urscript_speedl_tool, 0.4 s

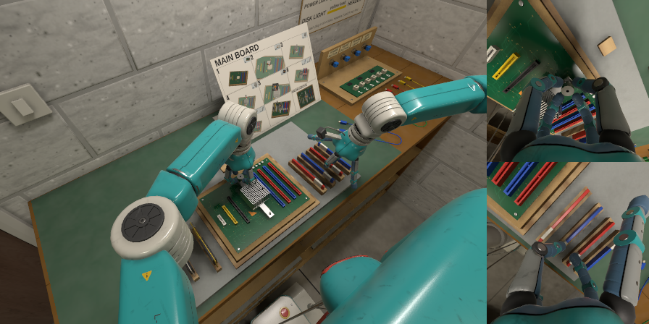R 242 562 431, -26 96 11, 77 13 62, 13, tips 0 -14 123, 95 0 110, 0 13 123, -90 0 114. L -19 577 399, 0 100 1, -69 0 73, 23, tips 0 19 123, 19 0 123, 0 -18 122, -19 0 123. Base. Camera 1521, -1 79 61, 100 2 0

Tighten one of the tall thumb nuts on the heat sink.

speedl(in_tool([0.000, 0.000, 0.000, 0.00, 0.00, 0.00]), a=5) # right
rq_move(229) # right
set_thumb([0.000, 0.000, 0.000]) # right
set_index([0.000, 0.000, 0.000]) # right
set_middle([0.000, 0.000, 0.000]) # right
set_ring([0.000, 0.000, 0.000]) # right
speedl(in_tool([0.000, 0.000, 0.000, 0.00, 0.01, -2.23]), a=5) # left
rq_move(204) # left
set_thumb([0.000, 0.000, 0.000]) # left
set_index([0.000, 0.000, 0.000]) # left
set_middle([0.000, -0.002, 0.001]) # left
set_ring([0.000, 0.000, 0.000]) # left
set_base([0.000, 0.000, 0.000])
